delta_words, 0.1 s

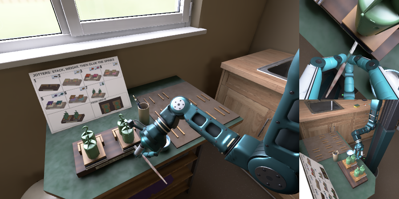R -38 510 348, -37 93 7, 70 22 68, 1, tips 0 -14 152, 4 2 152, -6 4 152. Base. Camera 551, -1 59 81, 100 2 0

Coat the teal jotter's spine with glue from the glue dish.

R right 18 away 11 tipaway 0 open 9t500517491i478488483m522487483 B500500500
